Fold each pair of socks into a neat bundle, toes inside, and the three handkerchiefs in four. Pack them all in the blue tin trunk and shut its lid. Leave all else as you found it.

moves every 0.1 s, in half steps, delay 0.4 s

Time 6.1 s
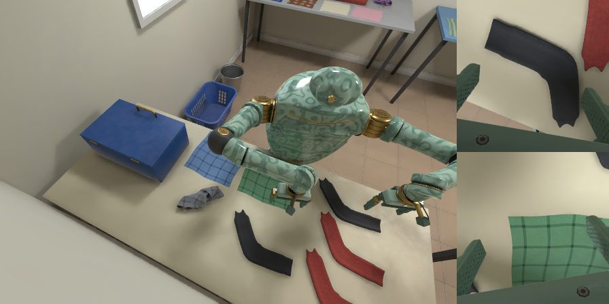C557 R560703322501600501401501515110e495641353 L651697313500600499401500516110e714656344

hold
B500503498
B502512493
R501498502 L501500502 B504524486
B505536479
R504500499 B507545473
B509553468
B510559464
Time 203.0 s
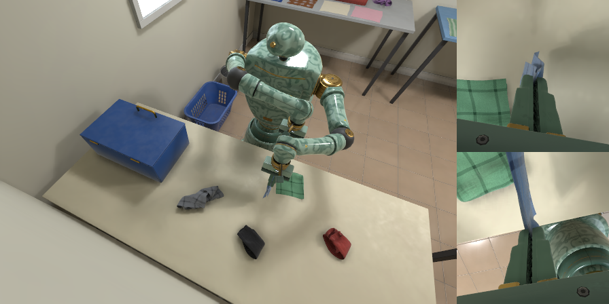C557 R571701393497600494409500542002e511637432 L547700340491598481409500542002e616667376

hold
hold
hold
R500500500496500495500 L500500500498500494500
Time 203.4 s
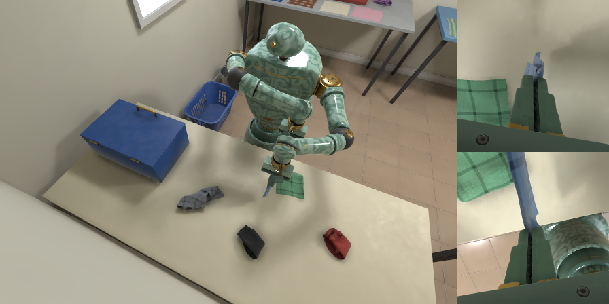C557 R571701393497600494409500542002e511637432 L547700340491598481409500543002e616667376

R500500500494500489500 L500502500495498487500
R498500501492500481500 L498500501491498479500
R500500503490500477500e445524497 L500500500489500473500
R501502502490500477500 L501500502489500470500
R501502502490500477500 L501500502489500470500
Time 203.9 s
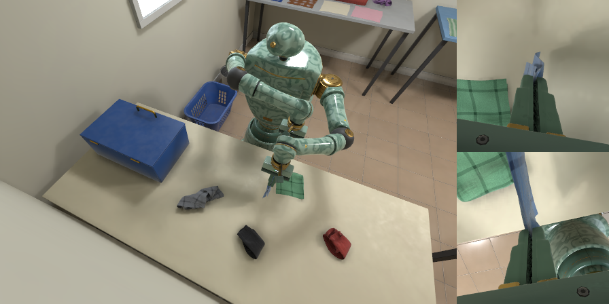C557 R571702393499600492409503542002e508638432 L547701340494598480409503542002e614666377

R501500502489500476500 L500500503489500470500
R500500500489500476500 L498500501489500473500
R498500501492500481500 L498498501490500477500
R501500502495500487500 L502498499493500485500
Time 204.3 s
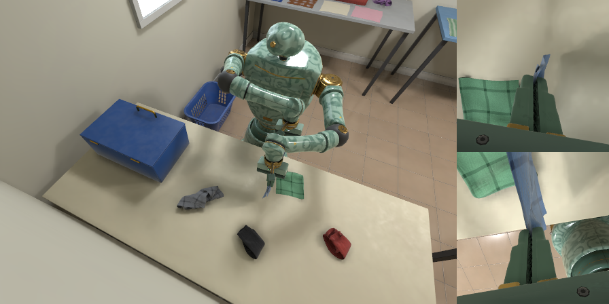C557 R571702393513598486411517542002e500642432 L547701340510596474411521541002e608662378

L503498500497500492500
hold
hold
hold
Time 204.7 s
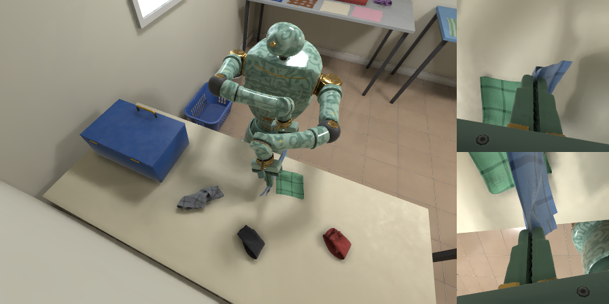C557 R571702393529593479415535540002e488648433 L547701340530589466418542538002e598659380

hold
hold
hold
hold
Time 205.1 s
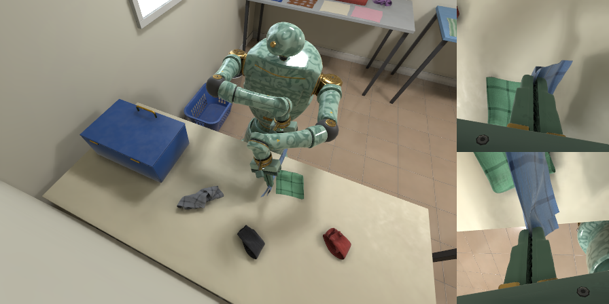C557 R571702393530593478416537539002e488648434 L547701340532588466419544538002e598659380

hold
R486498508501498502500 L486498508502500503500
R473496514503500508500 L473496514503500508500
R458494520506500511500 L456494522505500513500
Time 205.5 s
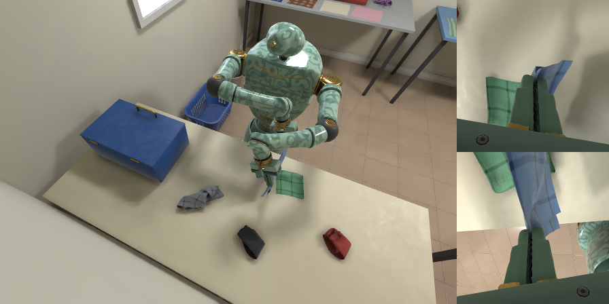C557 R571702393530593478416537539002e488648434 L547701340531588466419544538002e598659380

R448494525507500515500 L448492525506500518500
R443494527508500517500 L443494527508500519500
R441494528508500517500 L443494527506500521500e475510507
R443496527508500517500 L443496527506500521500
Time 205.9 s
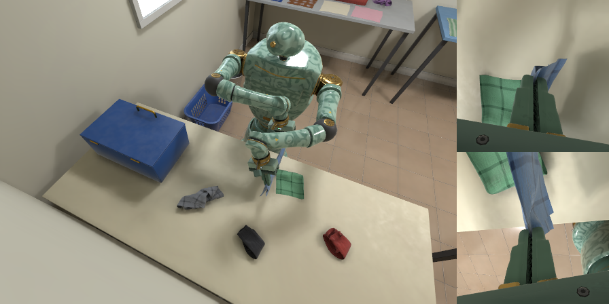C557 R566702395527594480414533540002e485646435 L542701343527591468416538539002e595659381

R444498529508500517500 L443498527506500518500
R444498529507500515500 L444498526505500516500
R444498526507500512500 L445498527505500513500
R444500526506500511500 L445500527504500512500
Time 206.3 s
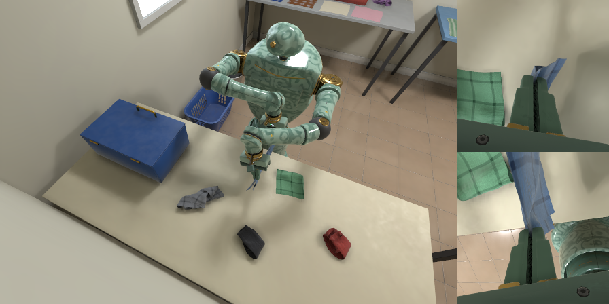C557 R555701400517597484411522541002e481642438 L531700348515595472412526541002e591659383

R444500526505500509500 L444502526504500512500
R445500527503500508500 L444502526504502512500
R445502527505502509500 L445500527503500510500
R444504526505500509500 L445502527503500510500
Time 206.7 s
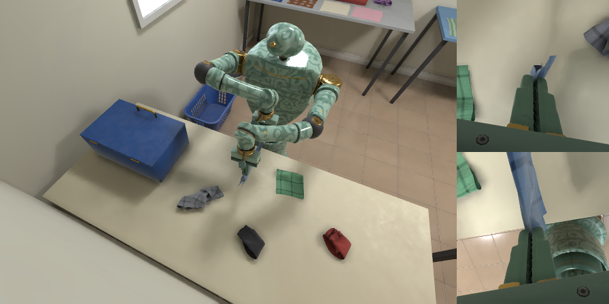C557 R542701406507599489410510542002e474637444 L518700354504597477410513541002e583660387

R448504525505500509500 L448504525503500510500
R458504520503500508500 L458504520505500509500
R471502515 L470502513502500506500
R486500508 L485500507
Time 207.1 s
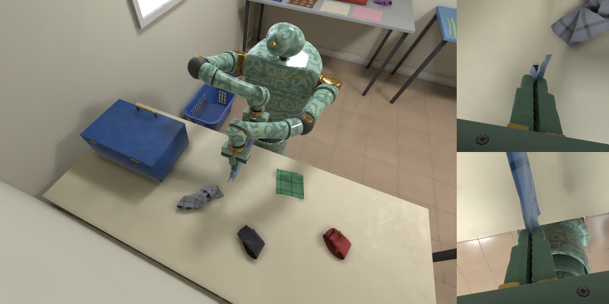C557 R530701412501600492409504542002e467636450 L506700359497598480409505542002e575661392

R497500502501500502500
hold
L503498500
hold
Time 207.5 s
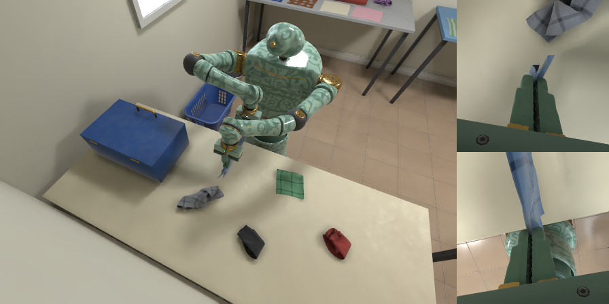C557 R523702415498600493409501542002e463635454 L499701363492598482409501542002e570661397

hold
R501498502
hold
R501500502 L503500500501500502500
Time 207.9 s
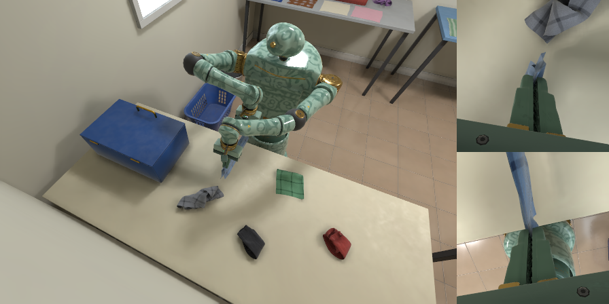C557 R524702415497600494409500542002e463635454 L499701362492598482409500542002e570661397

R506506498500500503500 L508506497504500505500
R513512495502500506500 L513512495505500506500
R523518490505500509500 L521516491507500509500
R527520489503500510500 L527520489507500512500
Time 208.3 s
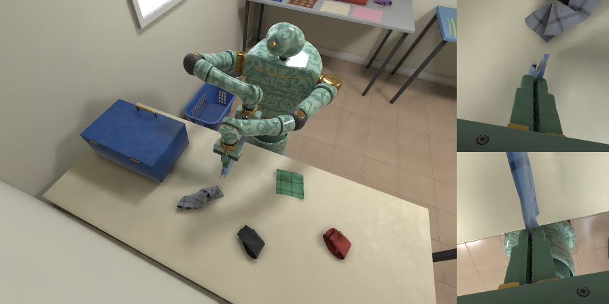C557 R524702415497600494409500542002e463635454 L499701362492598482409500542002e570661396

R529522488503500510500 L530522487506500511500
R530520489503500508500 L529520488506500511500
R530520489503500508500 L529518488505500509500
R531520488503500508500 L531520488505500509500
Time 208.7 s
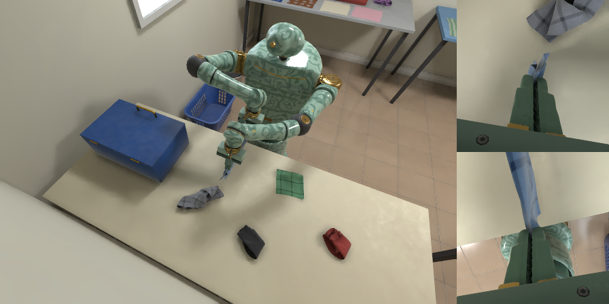C557 R528706413492600496409494542002e470635448 L503705361486598487410492542002e578665390

R531520488502500506500 L531520488505500509500
R529522488502500506500 L529522488503500508500
R529522488501500504500 L529522488502500506500
R529522488501500504500 L529522488502500506500
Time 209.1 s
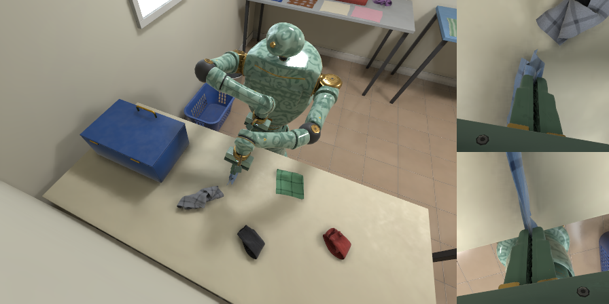C557 R533710411486599499410488542002e477636443 L509709358480597490410486542002e586669385

R529522488501500504500 L529524488505500506500
R527524489501500504500 L529524488504500505500
R527524489501500504500 L527524489502500506500
R527526489502500503500 L527524489502500506500
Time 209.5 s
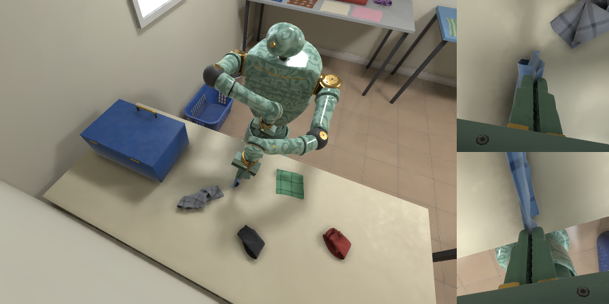C557 R539715408482598500410484541002e485638438 L515714355475596492411480542002e595675382

R528526491502500503500 L527526489
R527528489501500504500 L524528489501498504500
R525528490 L524528489502500506500
R525528490500500503500 L527528489502500506500
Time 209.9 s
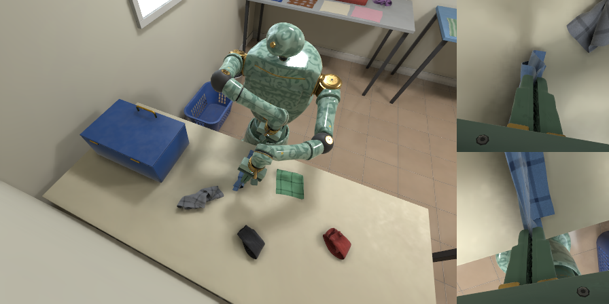C557 R545721405479598502411480541002e496643433 L521720352470595495412475541002e604681380

R525526490501500504500 L525528490501500504500
R525526490 L525528490502500503500
R527526489501500502500 L527526489502500503500
R527528489502500503500 L527526489501500504500
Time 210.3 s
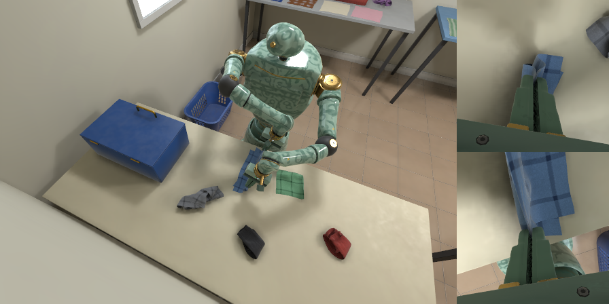C557 R551727402476597503412477541002e503647430 L527726350467594496413471541002e610686380

R527526489 L527526489501500504500
R525524490500500503500 L525524490501500504500
R519518492 L518518491502498503500
R513510495 L512512496
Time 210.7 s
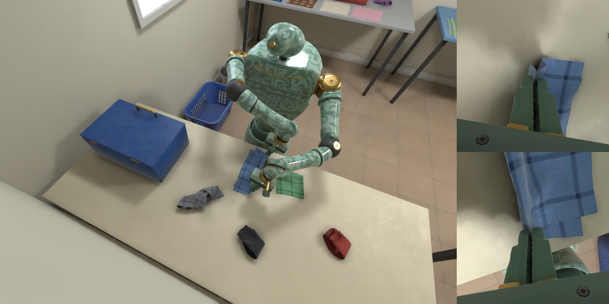C557 R556732400474596505412475541002e509651429 L531731348465594497414469540002e614689380

R506504498 L506504498500500500500
hold
hold
hold
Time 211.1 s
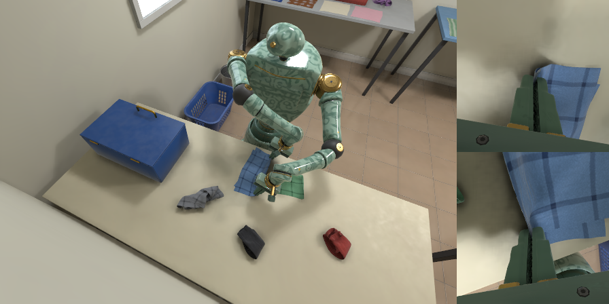C557 R560737398472596505413473541002e517655428 L536736345462593498415466539002e619692381

R509498498500500500526e499520498 L506498498499500498526
R516498495e499534498 L513496495
R521496491500500497500e500542497 L521494491498500497500
R525492490499500496500e502544499 L527492489497500492500
R525488490497500492500e500530500 L530488489495500491500
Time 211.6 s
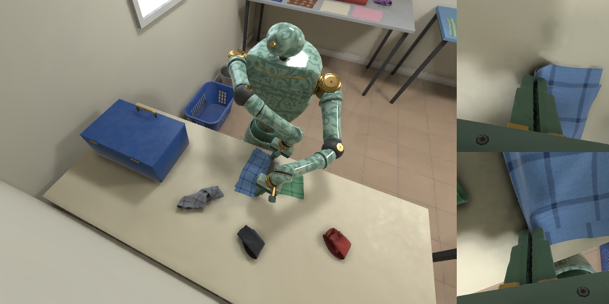C557 R561737397472596505413473541002e518657428 L537737345463593498415466540008e620692381

R525486490494500489500e500510500 L527484489494500489500
R518482494493500488500e487498500 L521480491496500488500
R510476497493500488500e474496500 L513476495495500487500
R503472498492500486500e466492499 L508472497495500487500
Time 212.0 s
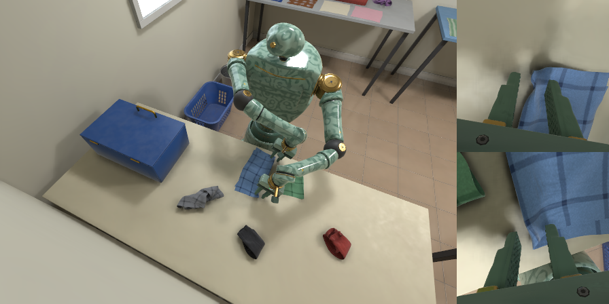C557 R565736396474597505412475541028e518664428 L541736343465594497414469540028e622692381

R503470500495500487500 L506470501496500488500
R501474502496500488500 L503472500495500491500
R501480502497500492500 L503480500
L503490500499500496500
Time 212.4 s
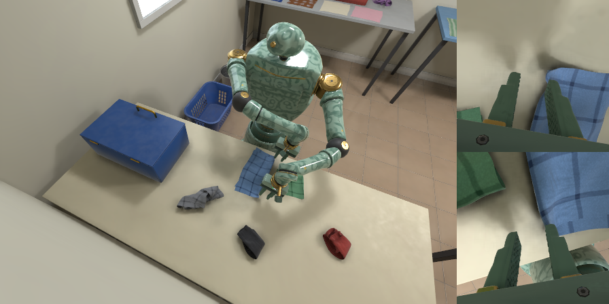C557 R569733394482598501411484542028e516665428 L545732341473596493411478541028e622688380

hold
hold
L498498501
R498498504500500500528 L498498501500500500527
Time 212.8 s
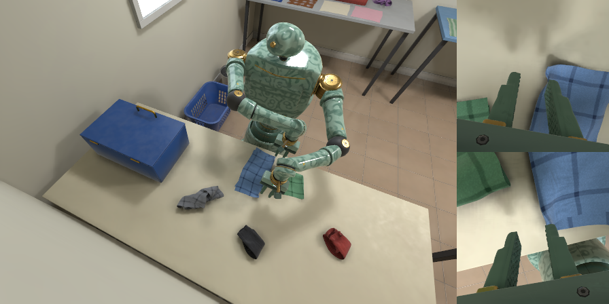C557 R569727394491599496410493542028e510663428 L546726341480597490410486542028e621683378

R492496506499508498500 L501496502499502498500
R487494510500518497500 L501494502499504498500
R481494515500528497500 L501492502499506496500
R475492520499534496500 L501492502498508494500
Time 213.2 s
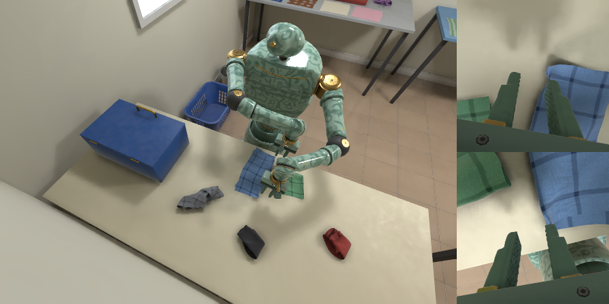C557 R569727394491599497410493542036e510663428 L546726341481598490410487541033e620683378

R472492519499536496500 L504492502497510492500
R472492519501536494500 L504492502497508492500
R472492519501538494500 L506492501498508491500
R472492519499538496500e458518508 L504492502498508491500
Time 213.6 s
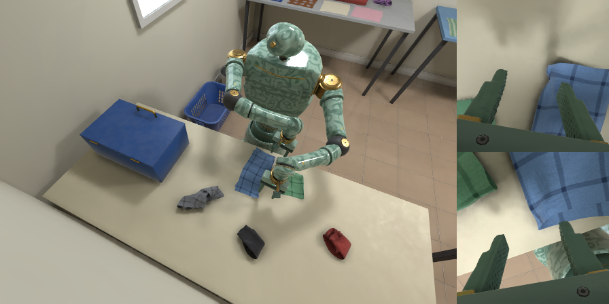C557 R566726396492600498417494555056e506663428 L546725341483598490411489544055e620682378

R471494518499538496500e459518509 L505492503497508492500
R471494518501536494500e460516511 L507494502497508492500
R472494517501536494500 L507494502498508491500
R472496517499538496500 L505494503498510491500
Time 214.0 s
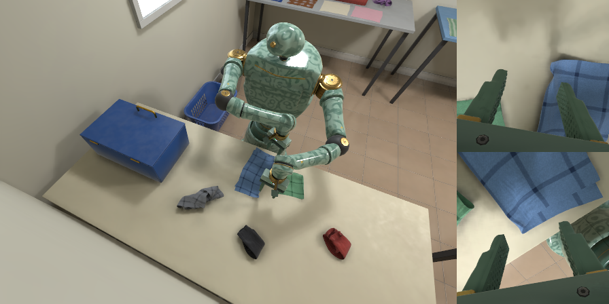C557 R560725400495600499435498576056e497665429 L547724341488599489414495550055e618681378

R470496516500538497500 L504494502499514496500
R471496515500536500500 L505496503500516497500
R470496513500536500500 L506496505502518499500
R468496515500538500500 L506496505502520499500
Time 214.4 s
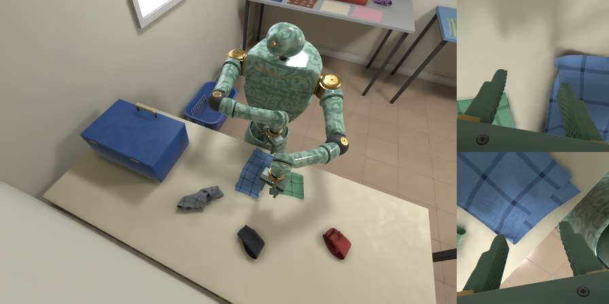C557 R553724404500600500461500592056e487669432 L548723341493599488417502556055e617679378

R467496516500538500500 L508496507502522499500
R470496516500538500500 L509496508500522500500
R468496515500538500500 L511496507501520502500
R470498513500538500500e472516517 L509496505503520500500
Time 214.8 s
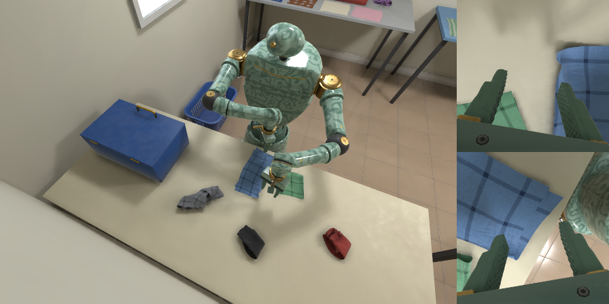C557 R546723407500600500488500599056e480671435 L550722342493599489426502567055e618679378

R469498512500536500500e475516517 L508498507502520499500
R469498512500536500500e475514517 L507498509502522499500
R469498509500538500500 L507498509502522499500
R472500507500538500500 L507498509502520499500
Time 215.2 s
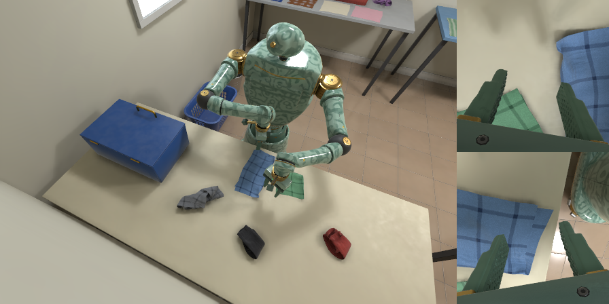C557 R540722410500600500512500599056e475672438 L551721343492599491435502576055e620679378

R472500507501538502500 L506498508500520500500
R472498507500538500500 L506498511501520502500
R474498505500536500500 L506498511501520502500
R472500504500536500500 L506498511500520500500
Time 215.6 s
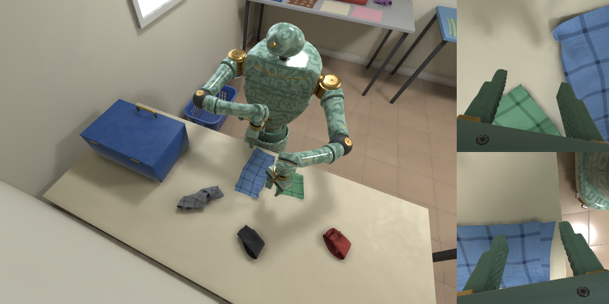C557 R533722412500600500542500591056e468676443 L553721345492599494450501586055e622680378

R472500504500538500500 L506500511500522500500
R474498505500538500500 L507500512500522500500
R475498504500538500500 L505498513500520500500
R475500504500538500500 L505498513500520500500
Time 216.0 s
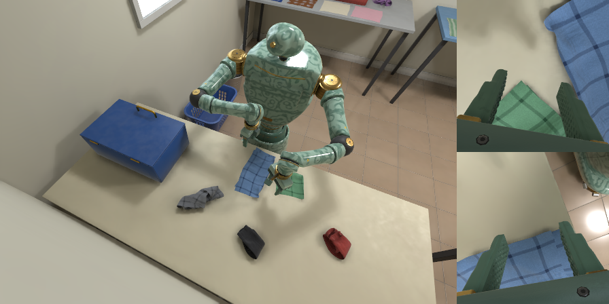C557 R528722413500600500562500578056e465677445 L554721346490599495461500592055e623681378

R474500502500536500500 L505498513500520500500
R477498503498534501500 L505500513500520500500
R481498502501530502500 L504498512500516500500
R488500501501520502500e492494506 L503498510502512499500
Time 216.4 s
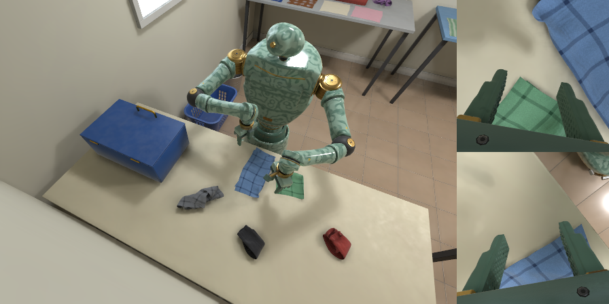C557 R522722413501600500584499555056e460679450 L555721349490599497478501598055e626682378

R494500499500510500500
R498498501
hold
hold
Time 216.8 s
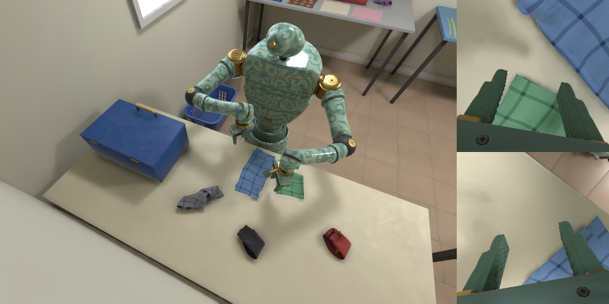C557 R518722414500600501593500537056e458680452 L556721351490599498489501599055e627683378

R497500500500508500500 L502500503498504501500
R493500498500518500500 L503500508498508501500
R489498499500528500500 L504500512501512502500
R486498495500534500500 L504500512501516502500
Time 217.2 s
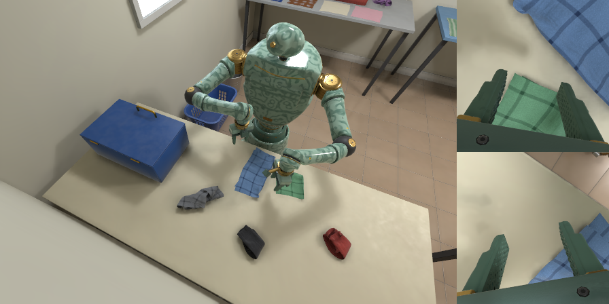C557 R517722414500600500594500534056e458679452 L556721352490599499491500600055e627683378

R485498494498538501500 L505500513500518500500
R487500493498538501500e494494505 L505500513500516500500
R488500494500538500500 L504500515500516500500
R489498493500538500500 L503500513500518500500
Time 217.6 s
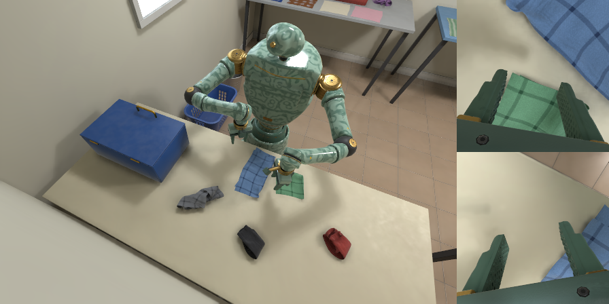C557 R515722413500600500599500517056e457680454 L557721353489599500499500600055e628683379

R491498492500538500500e498500501 L503502513500518500500
R493498491500538500500e499492498 L503502513500516500500
R494498489500538500500e500496497 L503502513500516500500
R496500488500538500500 L503502513500516500500
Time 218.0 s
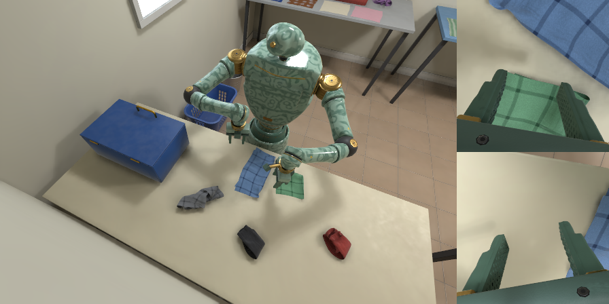C557 R512722411500600500599500488056e456680454 L558722356489599501512500599055e629684379

R497500487499538498500 L501502512500514500500
R499500486499538498500e505504496 L501502512500510500500
R501502484499536498500e505496496 L500502513500508500500
R502502483499536498500 L500502513501508502500
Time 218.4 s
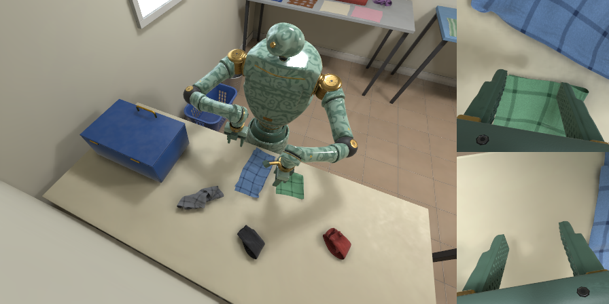C557 R511722409500600501594500465056e456679454 L558722358489599502522500597055e630685379

R504504482500538497500 L499502511501508502500
R504506482500538497500e508508494 L499502511500508500500
R502506480499538498500e505500494 L497502510500510500500
R504506479498538497500e507504492 L497502512501510502500
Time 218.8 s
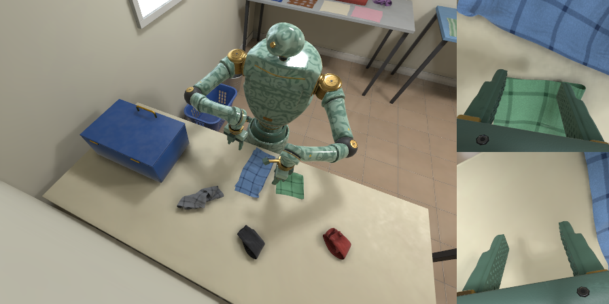C557 R511723406501600500580499440056e457680453 L558723361490599503530500595055e631686379

R506506478498536497500 L497504512501508502500
R504508479500536497500 L496504511500508500500
R505508481500538497500e509502493 L496504511498506501500
R506508482500538497500 L496504511498506501500
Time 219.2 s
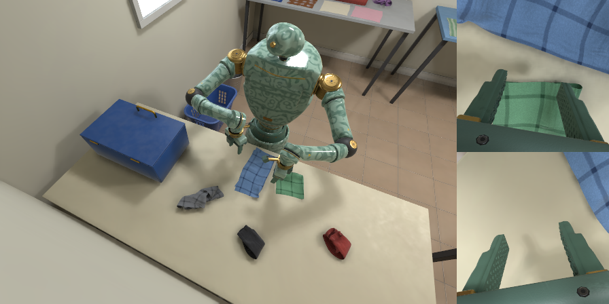C557 R511724402503600499560498420056e459681452 L558724363489599504536500593055e631687380

R509506483500538497500 L496504511
R512506483500538497500e514506492 L493506511
R515508481500538497500e514500489 L490508510
R518508481500536497500e516504488 L490508510500502500500
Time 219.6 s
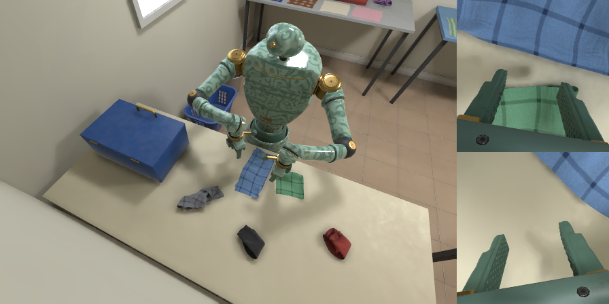C557 R512726396505600498533497406056e461683450 L557725365489599505542500591055e631688380

R520508480502536496500e517506486 L490510510
R522508480500538497500e519502485 L489508511
R525508480500538497500e522504486 L487508513
R526510482500538497500e523506487 L486510511
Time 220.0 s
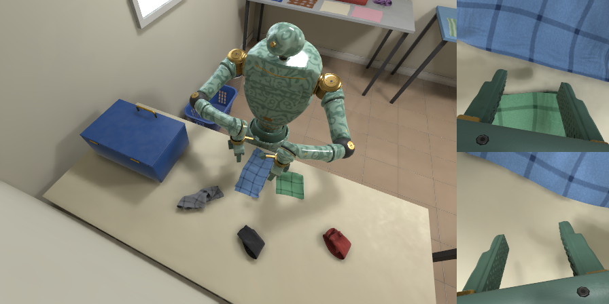C557 R515728392507600498506497400056e465684447 L555727367489599505543500590055e629690380

R527510479502538496500e525504486 L485512509e484516505
R528510481502536496500e525506486 L483512511500502500500
R523508484500528497500e520506490 L487508510
R517506489499520498500e512502493 L492504506
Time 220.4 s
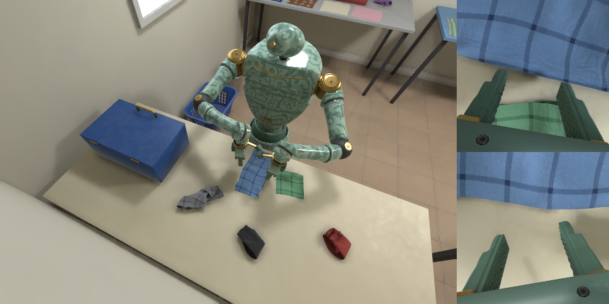C557 R520730388508600497478499402056e469685444 L552729369489599505543500590055e627691381

R509502495 L495502504
hold
hold
hold
